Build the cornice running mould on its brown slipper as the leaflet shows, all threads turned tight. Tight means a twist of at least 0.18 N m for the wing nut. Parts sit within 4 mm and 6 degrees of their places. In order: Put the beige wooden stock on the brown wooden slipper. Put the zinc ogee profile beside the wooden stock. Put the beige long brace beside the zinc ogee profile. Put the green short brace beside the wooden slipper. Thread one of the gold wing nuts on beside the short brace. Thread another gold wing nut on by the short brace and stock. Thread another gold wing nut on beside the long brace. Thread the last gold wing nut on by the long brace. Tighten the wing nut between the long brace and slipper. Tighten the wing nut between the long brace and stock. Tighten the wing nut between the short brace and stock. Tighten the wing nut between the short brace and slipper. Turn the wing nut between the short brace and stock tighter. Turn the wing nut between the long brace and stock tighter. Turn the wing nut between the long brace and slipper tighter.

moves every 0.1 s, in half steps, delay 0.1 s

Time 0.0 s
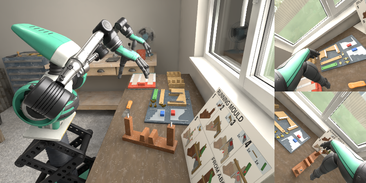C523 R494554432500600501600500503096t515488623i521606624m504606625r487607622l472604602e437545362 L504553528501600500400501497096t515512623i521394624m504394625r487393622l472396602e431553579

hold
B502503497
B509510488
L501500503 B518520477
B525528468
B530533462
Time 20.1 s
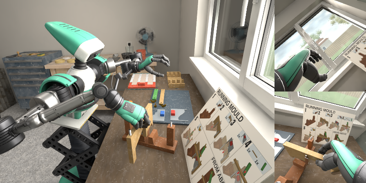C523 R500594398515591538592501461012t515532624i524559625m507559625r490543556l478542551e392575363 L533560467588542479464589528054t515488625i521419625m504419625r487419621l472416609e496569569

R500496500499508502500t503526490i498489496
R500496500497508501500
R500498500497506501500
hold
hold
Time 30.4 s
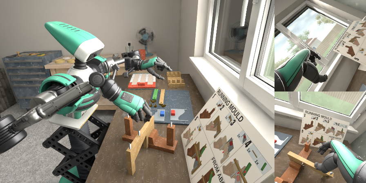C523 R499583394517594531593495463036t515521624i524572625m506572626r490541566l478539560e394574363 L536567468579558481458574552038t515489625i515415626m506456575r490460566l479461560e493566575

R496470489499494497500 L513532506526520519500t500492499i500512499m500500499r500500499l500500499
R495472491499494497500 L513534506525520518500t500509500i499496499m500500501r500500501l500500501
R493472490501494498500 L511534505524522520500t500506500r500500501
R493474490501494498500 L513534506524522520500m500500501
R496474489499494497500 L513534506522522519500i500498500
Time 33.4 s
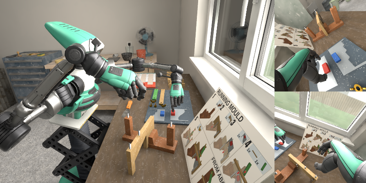C523 R494557384519593532597487481036t515521624i524572625m506572626r490541566l478539560e398571362 L548622475500600499520501598036t515489624i515418625m506456574r490460566l478461560e500578559

L500534500
L500520500
hold
hold
Lt500496500i500503500
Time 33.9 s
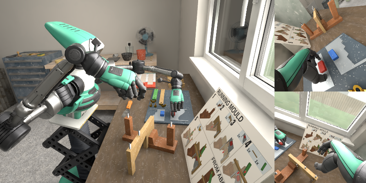C523 R494557384519593532597487481036t515521624i524572625m506572626r490541566l478539560e398571362 L549629475500600499520501598036t515489624i515418625m506456574r490460566l478461560e500581559

Lt500494500i500505500
Li500505500
Lt500495500i500505500
Lt500496500i500505500
Lt500496500i500504500
Lt500496500i500504500
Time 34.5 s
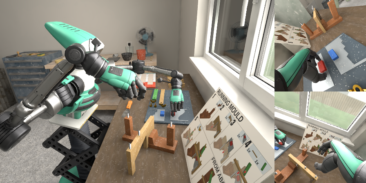C523 R494557384519593532597487481036t515521624i524572625m506572626r490541566l478539560e398571362 L549629475500600499520501598028t515484624i515426625m506456574r490460566l478461560e500581559

Lt500496500i500504500
Lt500495500i500504500
Lt500495500i500499500
Lt500495500
Lt500496499i500504499m500500499r500500499l500500499
Li500506499m500500497r500500497l500500498
Ll501500497
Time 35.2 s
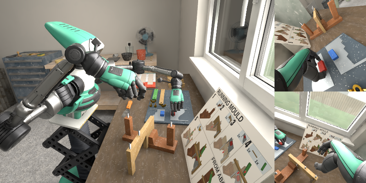C523 R494557384519593532597487481036t515521624i524572625m506572626r490541566l478539560e398571362 L549629475500600499520501598023t515480624i515428625m506456574r490460565l478461559e500581559

L500498500m500500497r500500497
L503486499i500503500m500500497l500499498
L507474499t501495500r500499498l500499498
L510464498499498497500e503478495
L512464499i501504499
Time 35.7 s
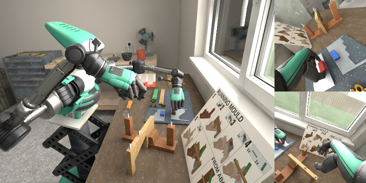C523 R494557384519593532597487481036t515521624i524572625m506572626r490541566l478539560e398571362 L550626474500600499520501598023t515480624i515428625m506456569r490459561l479460555e500580558

L514464498499500497500
L517468497
L520468494499500497500
L522472495
L524476496502500496500
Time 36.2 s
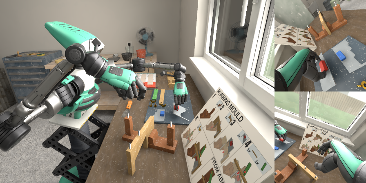C523 R494557384519593532597487481036t515521624i524572625m506572626r490541566l478539560e398571362 L555617473502600498519502598022t516480625i515428625m506456569r490459561l479460555e501576553

L524478496
L514484498499500497500t499495499i500505500
L504492500
hold
hold
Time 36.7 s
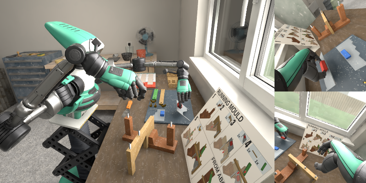C523 R494557384519593532597487481036t515521624i524572625m506572626r490541566l478539560e398571362 L558614473503600498520501598022t515480624i515428626m506456569r490459561l479460555e501574550

Lt500494499i501507499
Lt501487498i502514497m500500499r500500499
Lt502479495i503521494m500499498r500499498l500500498
L500496500t502478494i503521493m500500497r500500497
L500486500t502476494i503522493m500500497l500499498
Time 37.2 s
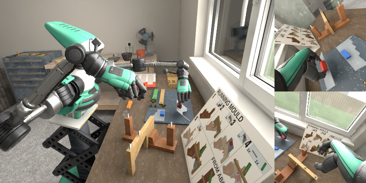C523 R494557384519593532597487481036t515521624i524572625m506572626r490541566l478539560e398571362 L558614473503600498519501598021t515479624i516430625m506456567r490458560l479460554e501574550

L498472499m500500497r499499497l500499498
L498462499t502477494
L500458500m500499498
L499458502
L499466502
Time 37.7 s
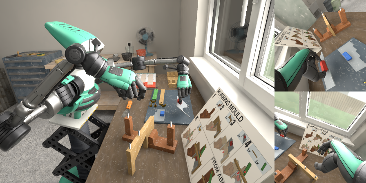C523 R494557384519593532597487481036t515521624i524572625m506572626r490541566l478539560e398571362 L558606473504600498520501598021t515479624i516430625m506455563r490458557l478459552e501571549

L500480500e500484496
L500490500
hold
hold
L497480501
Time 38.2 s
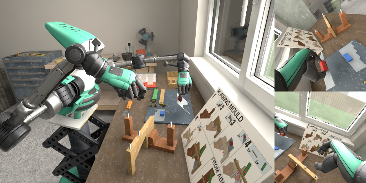C523 R494557384519593532597487481036t515521624i524572625m506572626r490541566l478539560e398571362 L558603473503600498520501598021t515479624i516430625m506455563r490458556l478459552e501569548

L499462502
L500452500
L498458499
L498472499
hold
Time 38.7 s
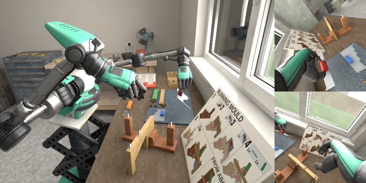C523 R494557384519593532597487481036t515521624i524572625m506572626r490541566l478539560e398571362 L558594473504600498519501598021t515479624i516430625m506455563r490458556l478459552e500565546

hold
Lt504477494i502522494r500499499l500500499
hold
hold
hold
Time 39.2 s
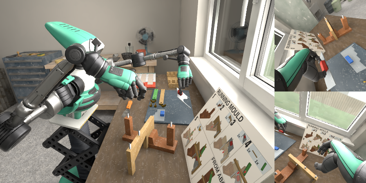C523 R494557384519593532597487481036t515521624i524572625m506572626r490541566l478539560e398571362 L558594473503600498519501598021t516479624i516430626m506455563r490457556l478459551e500565546

B498496503
B495491507
B493486511
L495494496 B490482513
B488478517
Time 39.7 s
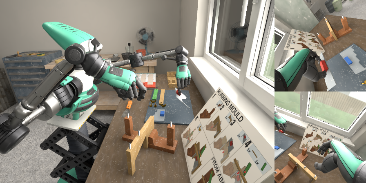C523 R493557383518593532598487484036t515521624i524572625m506572626r490541566l478539560e398571359 L556594473503600498517501599021t517479624i516430626m506455563r490457556l478459551e497565545

Lt501477494 B486474520
B484469523
B482465526
B480462528
B479460530
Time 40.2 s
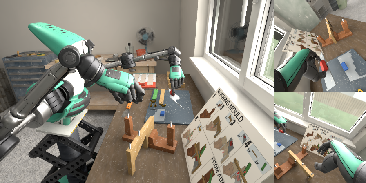C523 R491557376515593533599487493036t515521624i524572625m506572626r490541566l478539560e399571343 L545594471504600498508501600021t516479624i516430626m506455563r490457556l478459551e479565537

B477457532
B477455534
B476453535
B475452536
B475451537
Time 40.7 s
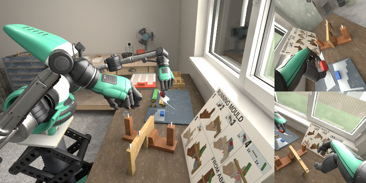C523 R489557367511593535599487504036t515521624i524572625m506572626r490541566l478539560e401571326 L532594468504600499497501600021t516479624i516430626m506455563r490457556l478459551e461565527

B475451537
B475451536
B475452535
B476454534
B477456533
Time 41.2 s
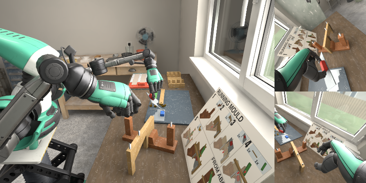C523 R487557355506593536597487518036t515521624i524572625m506572626r490541566l478539560e407571300 L515593461504600499482501598021t516479624i516430626m506455563r490457556l478459551e435565508

B478457532
B479460530
B481463528
B483467525
B484470522
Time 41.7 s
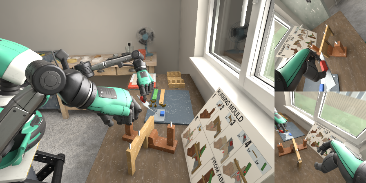C523 R488557348502593537595487528036t515521624i524572625m506572626r490541566l478539560e412571286 L505593456504600500473501596021t516479624i516430626m506455563r490457556l478459551e421565496

B486474519
B489479516
B491484513
B493488509
B496492506
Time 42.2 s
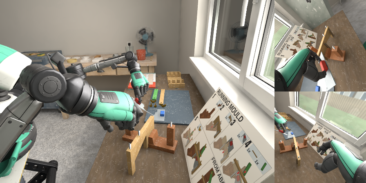C523 R488557343500593537593487533036t515521624i524572625m506572626r490541566l478539560e417571276 L499593452504600500467501594021t516479624i516430626m506455563r490457556l478459551e412565486

hold
hold
hold
hold
hold
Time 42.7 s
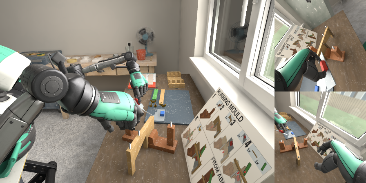C523 R488557343500593537593487534036t515521624i524572625m506572626r490541566l478539560e418571275 L498594452504600500466501594021t516479624i516430626m506455563r490457556l478459551e411565484

hold
hold
hold
L493494501499492497500
L487490500496484494500
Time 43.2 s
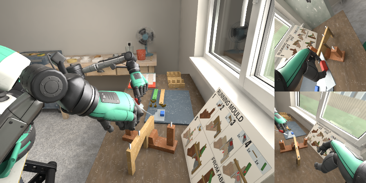C523 R488557343500593537593487534036t515521624i524572625m506572626r490541566l478539560e418571275 L498593452504600500466501594021t516479624i516430626m506455563r490457556l478459551e411565484

L478486501493474492500
L475484497491468491500
L472482494489466490500
L473482492490464489500t500477494i502523493
L476484491489464490500
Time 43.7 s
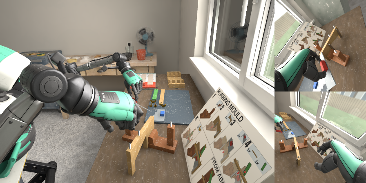C523 R488557343500593537593487534036t515521624i524572625m506572626r490541566l478539560e418571275 L493590451513599495443511581021t516479624i516430626m506455563r490457556l478459551e400566498

L476484489487464490500e451486535
L479486488486466491500
L480486486486466491500
L481488484485466493500
L482488483484466492500
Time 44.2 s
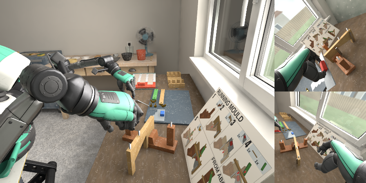C523 R488557343500593537593487534036t515521624i524572625m506572626r490541566l478539560e418571275 L487587447524597490422525557021t515479624i514430625m506455563r490457556l478459551e387563507

L482488481484464492500
L482488481484464492500
L485488480483466494500
L486490478481466493500
L489492477481466493500
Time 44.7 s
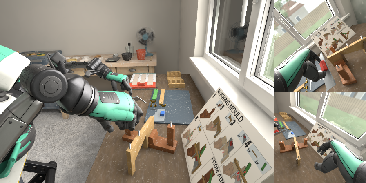C523 R488557343500593537593487534036t515521624i524572625m506572626r490541566l478539560e418571275 L484584442534593484411537526021t514479624i514430625m506455563r490457556l478459551e380561510

L489492477480466495500
L489492475480468495500e509496495
L488494473478468494500e516496490
L491494472478468496500e520498490
L492494470478468496500e526496486
